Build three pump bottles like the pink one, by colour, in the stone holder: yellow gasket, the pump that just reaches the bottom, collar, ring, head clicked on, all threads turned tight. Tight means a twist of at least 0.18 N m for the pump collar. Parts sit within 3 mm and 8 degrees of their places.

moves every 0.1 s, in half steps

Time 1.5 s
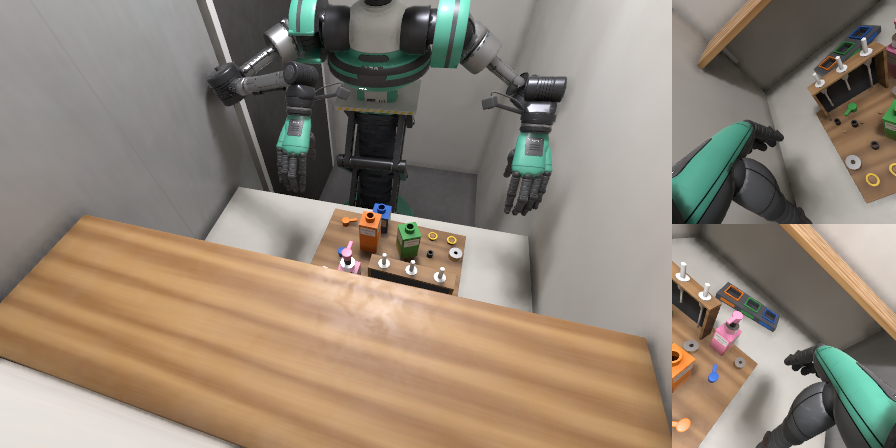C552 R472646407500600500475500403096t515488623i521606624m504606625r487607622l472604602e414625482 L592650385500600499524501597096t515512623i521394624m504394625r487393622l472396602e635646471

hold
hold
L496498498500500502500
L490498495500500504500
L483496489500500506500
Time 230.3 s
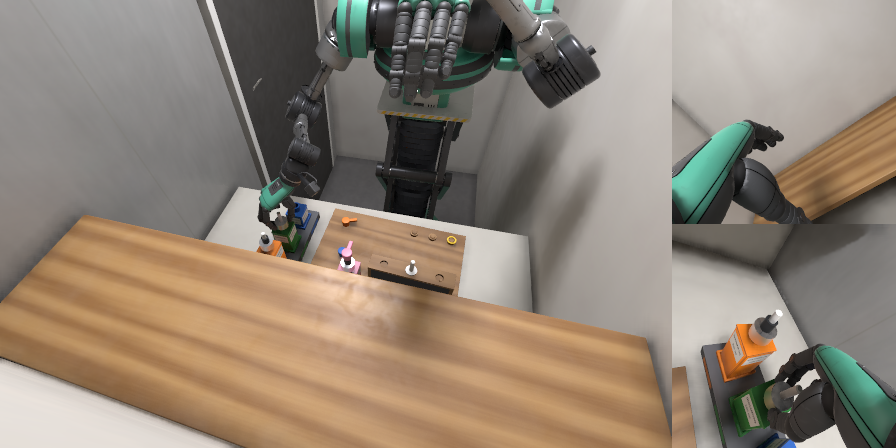C552 R449681396499600500407499462030t515524624i524568625m506569625r490540561l479539555e465655488 L519558349485587452525550583096t515512623i521394624m504394625r487393622l472396602e597586396

R500498500500498500500t500503500i500499500m500499500r500500501l501500500
R500498500500496500500t500499500i500501500m500501500l500500502
R498498501500494500500i500502500m500502500
R500500503500492500500t500498500i500502500m500503500l500500501
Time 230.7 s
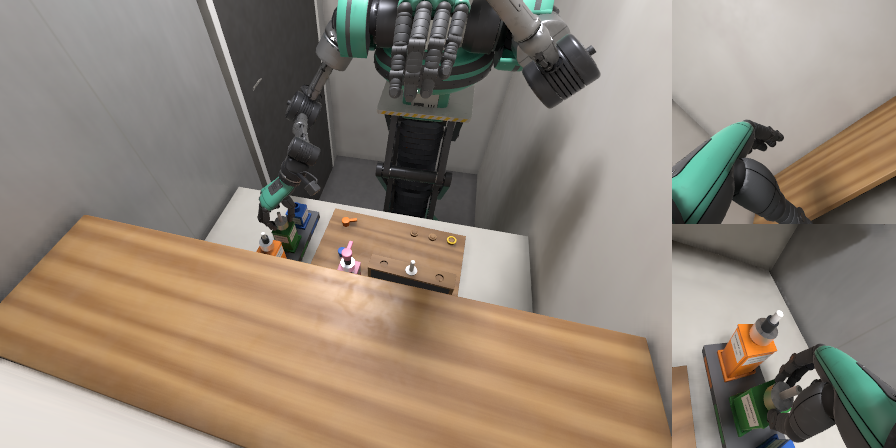C552 R449680396499600500408499461032t515523624i524569625m506570625r491540562l479539556e464655488 L519558349485587452525550583096t515512623i521394624m504394625r487393622l472396602e597586396

R501500502500472500500t500498500i500503500m500503500
R500500500500446500500t500497500i500503500m500503500
R500498500500428500500
R498498501499422498500i500502500r500500501e453460555
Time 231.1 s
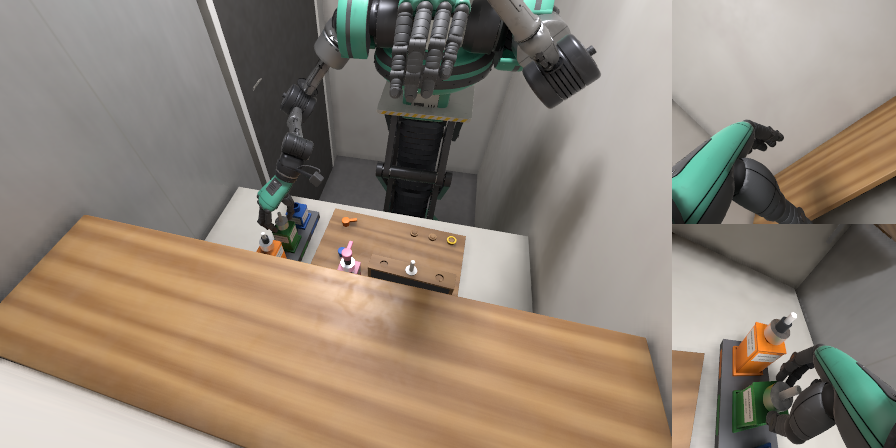C552 R449681396499600501421500438038t515521624i524573625m506574625r491540562l479539557e459652496 L519558349485587452525550583096t515512623i521394624m504394625r487393622l472396602e597586396

R500498500499418498500r500500502l500500502
R500498500499422498500t500503500i500498500m500498500r500500504l500500503
R500500500499450498500t500505500i500495500m500495500
R500498500
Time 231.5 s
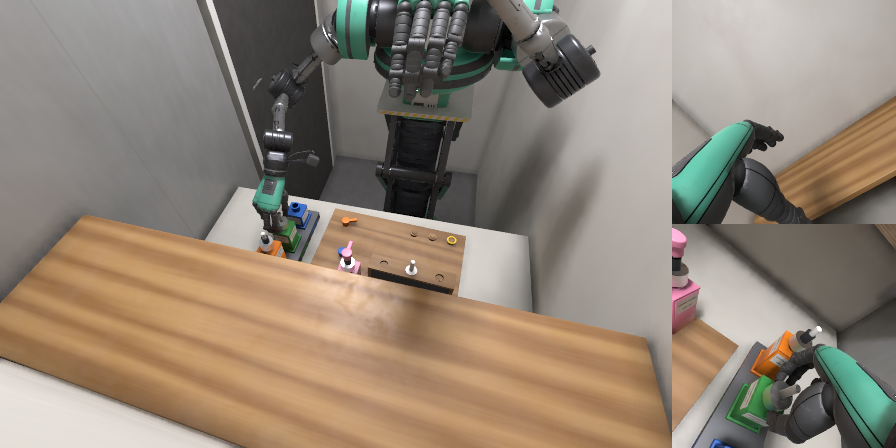C552 R449680396499600500467500406035t515522624i524572625m506572625r491540566l479539559e451643503 L519558349485587452525550583096t515512623i521394624m504394625r487393622l472396602e597585396

R503500500500498500500t499500500i499500500m501500500
Rt500505499i499498499m500499499r500501499l500500499
R500500500t501510498i499495499m500497499r500500497l500500497
Rt501514497i500493499m499494498l501500497
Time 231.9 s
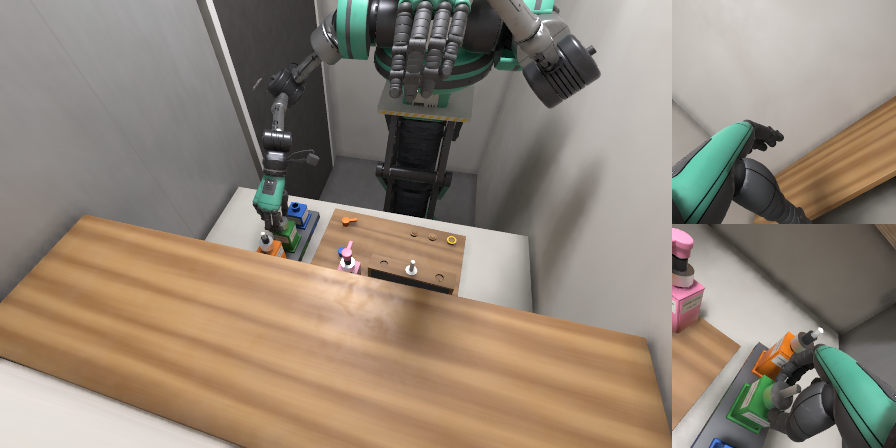C552 R449680396499600500468500405031t515525624i523571625m506570625r491540565l479539558e451643503 L519558349485587452525550583096t515512623i521394624m504394625r487393622l472396602e597585396

Rt501512497r500500497
Rt501512497i499492498m500495498r500500497l501501498
Rt502517496i499489498m500492498l500500498
R500500500500504500500t504533487i498481494m500484494r499500497l500500498
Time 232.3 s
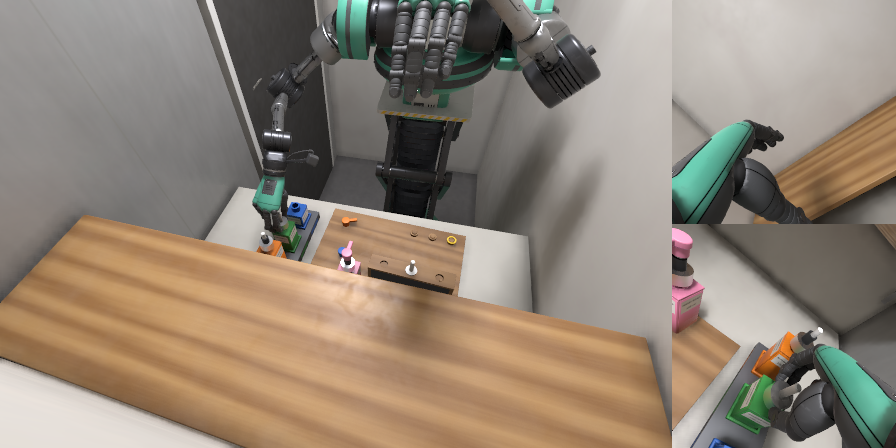C552 R449680396499600500467500405028t515526624i524570625m506568624r491540561l479540555e451643503 L519558349485587452525550583096t515512623i521394624m504394625r487393622l472396602e597585396

R500500500500506500500t507549473i497472489m499476489r499500497l500500498
R500498500500506500500i496473490l500501498
R500498500500508500500t507547475m499477490r500501498l500501498
R500500500500522500500t506543479i495476492m499479491r500501498l500501498
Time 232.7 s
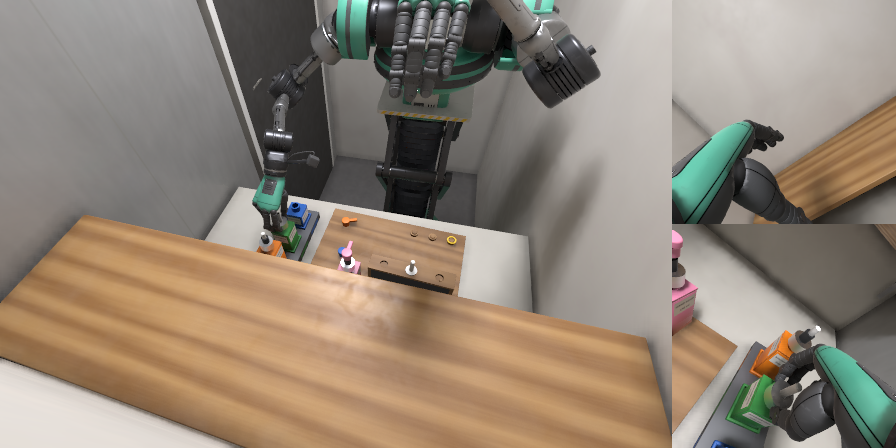C552 R449680396499600500462500408026t513528624i524569625m506568624r490540558l478541553e452644503 L519558349485587452525550583096t515512623i521394624m504394625r487393622l472396602e597585396

R501502502500536500500t506537484i497479494m500482493
R500502500500546500500t506530489i497483495m500485495r500501498l500501499
R500502500500546500500t508524492i497487496m501488496l500501499
R500502500500532500500t510517495i497491497m500491497r500501499
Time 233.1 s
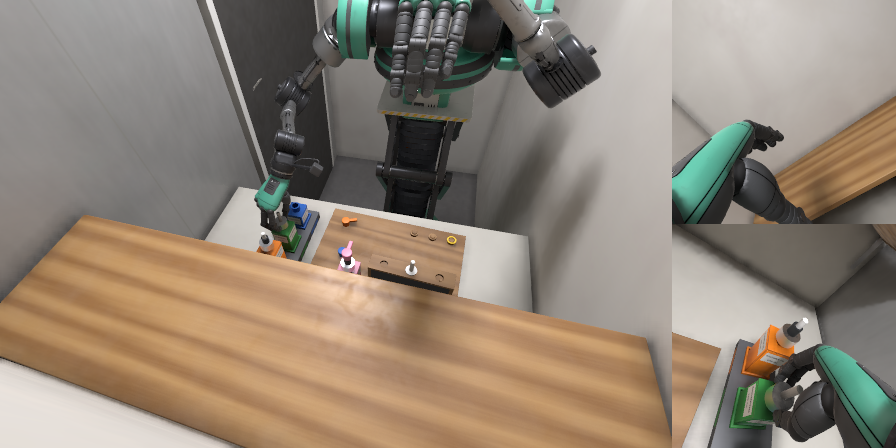C552 R449680396500600500436500423027t508527623i525567625m507569625r490541556l478542551e456649499 L519558349485587452525550583096t515512623i521394624m504394625r487393622l472396602e597585396

Rt512513497i498494498m500494498r500502499
R498502501t513511498i498495499
Rt512514497i498494499m499493498
R500500500500502500500t510523493i497488497m499490496r500500501l501500501
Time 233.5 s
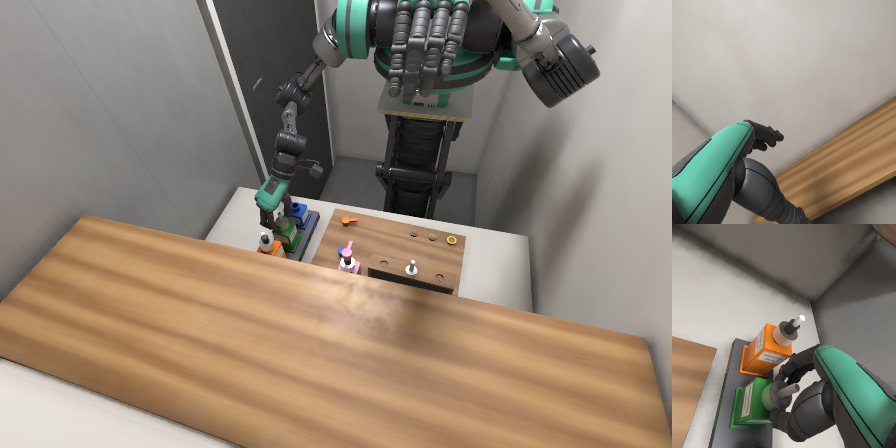C552 R449681396500600500434500424028t513525624i524569625m506567624r490543556l478542551e457649499 L519558349485587452525550583096t515512623i521394624m504394625r487393622l472396602e597585396

R502502499501512502500t510534487i497481494m499486495
R500502497501522502500t510535486i497480494
R500500497500518500500t511535486m500486495r499500499
Rm500487495l500500499
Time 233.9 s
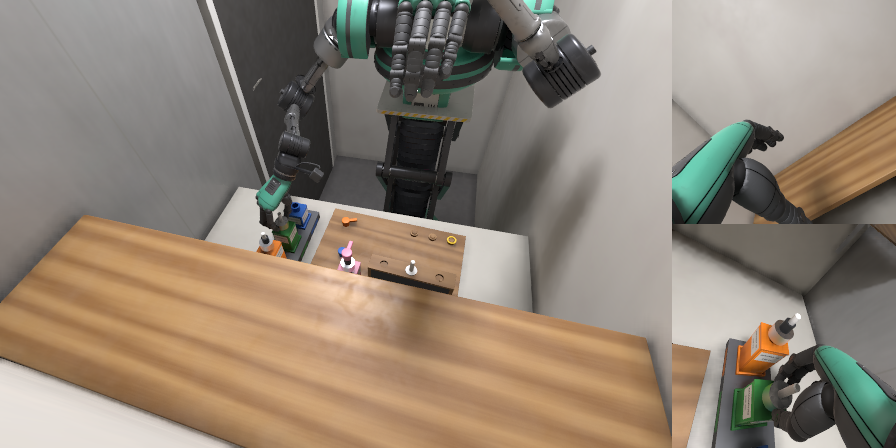C552 R449681396499600500427500431025t510527623i525568625m506566624r490543556l479542552e458651497 L519558349485587452525550583096t515512623i521394624m504394625r487393622l472396602e597585396

Rt513531489i497483495m500489496
Rt513526492i497486496m500491497
R502502499t514521494i497488497m500493498r500501500
Rt509512497i498493498m500496498
Rt502503500i499498500m500499500r500499500
Rt499500500i500501500m499500500r500499500
Rt500499500i500501500m500501500
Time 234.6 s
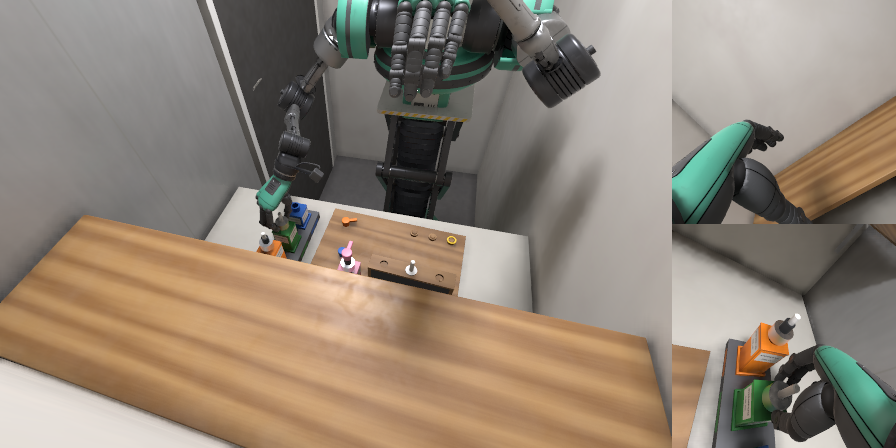C552 R449681396499600500427499432029t509525624i525570626m506567625r490542556l478542551e458651496 L519558349485587452525550583096t515512623i521394624m504394625r487393622l472396602e597585396

Rt501499500i500502500m500502500
Rt501498500i500502500m500503500
R500500500t502493500i500506500m500507500r500499502l500499501
Rt504490500i499508500m500509500r500499506l501498505
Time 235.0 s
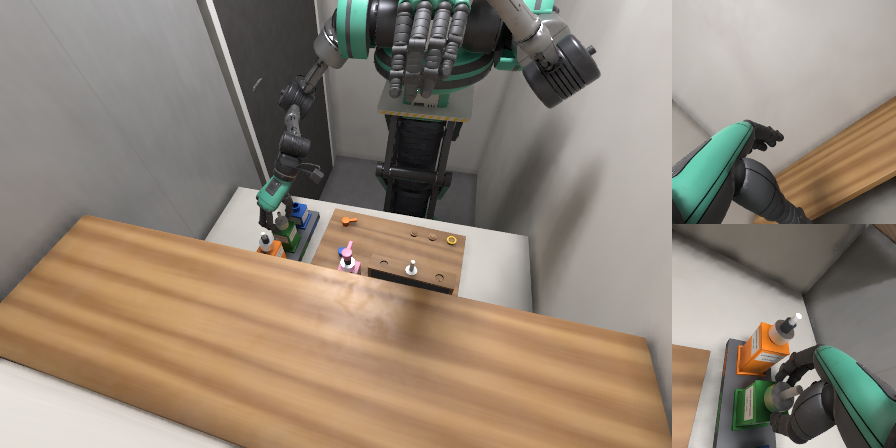C552 R449681396499600500427500432038t511520624i525574626m506572625r490541557l478541551e459651496 L519558349485587452525550583096t515512623i521394624m504394625r487393622l472396602e597585396

Rt504493500i499505500m500507500r500500505l500499504
Rt503497500r500499503l501498504
Rr500500502l500499504
Rr500500502l501499504
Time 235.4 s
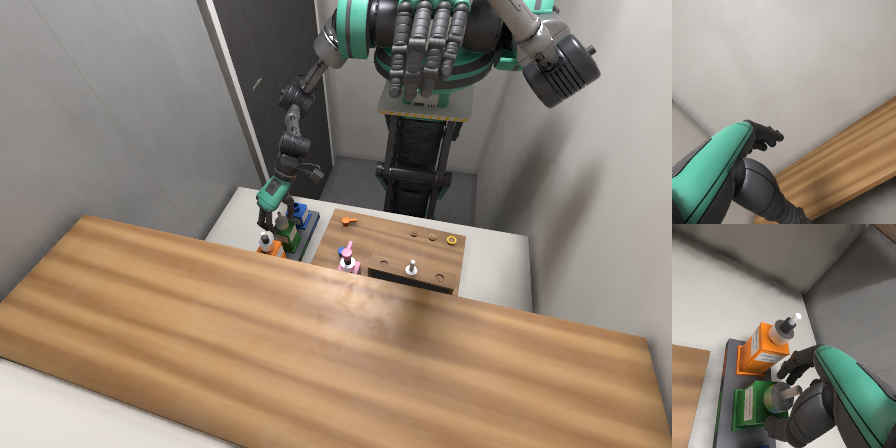C552 R449681396499600500427500432047t514515624i524578626m506578625r490541562l478539557e459651496 L519558349485587452525550583096t515512623i521394624m504394625r487393622l472396602e597585396

R500492500r500500502
R500470500r500500502
R502444499t501504501i500496500m500497501r500499503l500500501
R510420497500498500500t501510501i500490500m500491501
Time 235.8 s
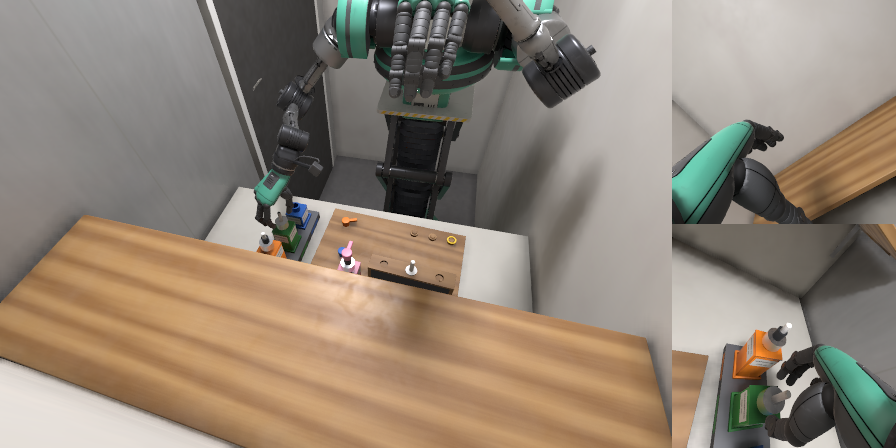C552 R449675396499600500427499432046t515516624i524577626m506577625r490541564l479539559e458650495 L519558349485587452525550583096t515512623i521394624m504394625r487393622l472396602e597585396

R527422493500496500500t501503500i500498500m500499500
R558462481500490503500t501519496i499490498m500491497r500500499l500500499
R585506472498484504500t500503500i500496500m500496500r500500501l501500500
R600528468495482503500t499502500
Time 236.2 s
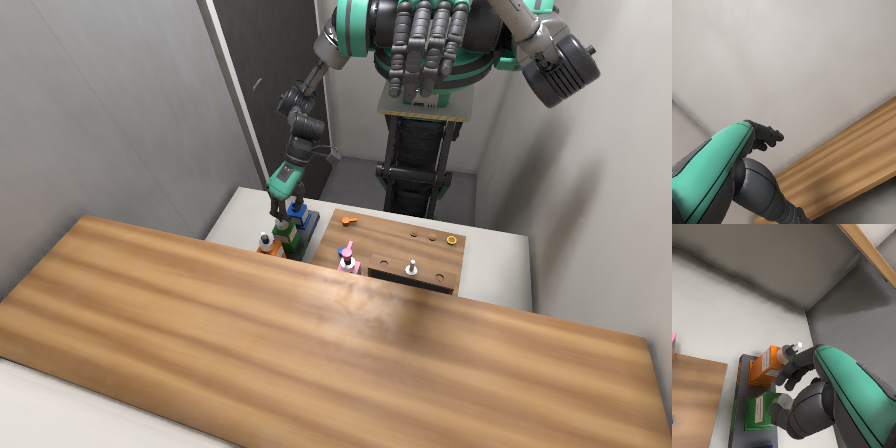C552 R463668391497600499433497426024t516529624i524567625m506568625r490540566l479539559e459651488 L519558349486587452525550583096t515512623i521394624m504394625r487393622l472396602e597585396

R601534470495482503500t500498501m500501501r500500501e527518479
R599534474495482503500t502521493i498489497m500490496r500501498l500501498
R598534479495480503500t500499500i500499500m500499500r500500499l499500500
R601534490494480502500t499496501i500502500m500500501l500500501
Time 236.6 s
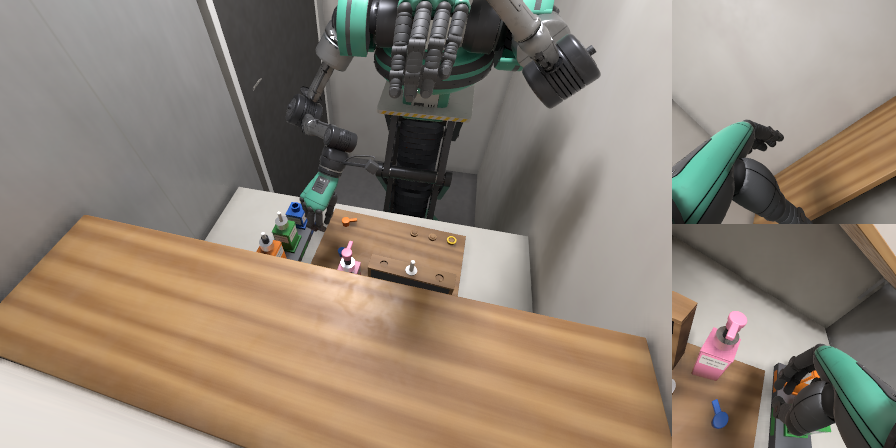C552 R480674387495600495442493419009t516538621i523561624m506563623r490540565l479539558e465654484 L519558349485587452525550583096t515512623i521394624m504394625r487393622l472396602e597585396

R603532500494480502500r500500501
R604532505494482502500
R604532505494482502500
R603532503496480501500
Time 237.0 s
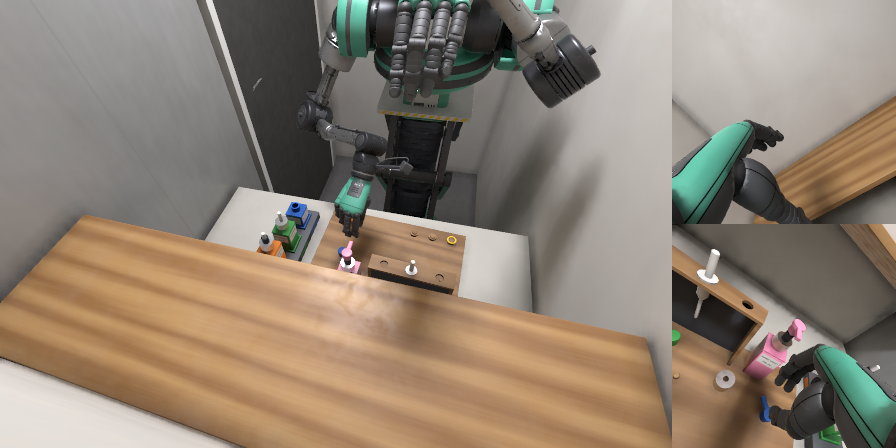C552 R505682387494599490455488411024t515527624i524567625m506567625r490540566l479539560e473659484 L519558349485587452525550583096t515512623i521394624m504394625r487393622l472396602e597585396

R602532502496480501500e532514490
R601534497494480502500
R597532485494480502500
R590532461494480502500
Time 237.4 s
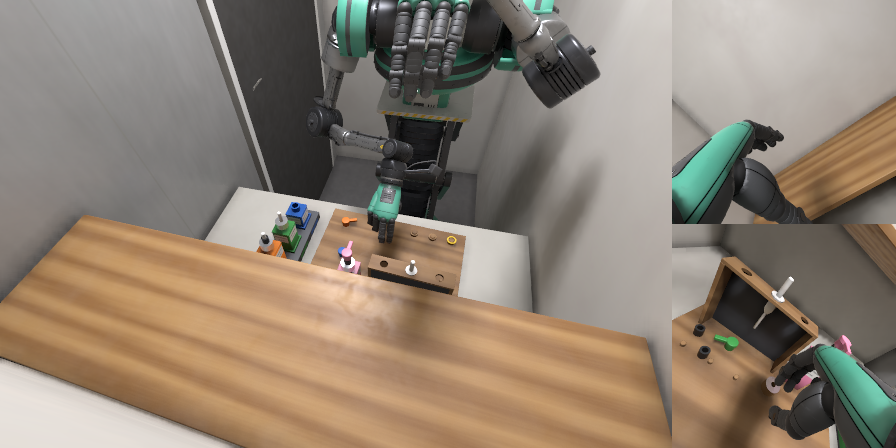C552 R523688386494599486467485407025t515527624i524567625m506567625r490540566l479539560e481662481 L519558349485587452525550583096t515512623i521394624m504394625r487393622l472396602e597586396

R580530441494482502500
R576530431496482501500
R572530429494482499500e544488444
R566530434494484499500
